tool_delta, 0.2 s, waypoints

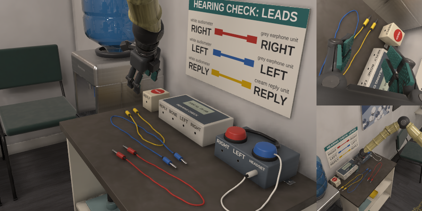R -48 330 1026, -10 82 56, 69 -35 63, 68. Camera 516, 0 38 93, 100 -1 0

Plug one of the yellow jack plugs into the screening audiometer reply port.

R515508545505515531499
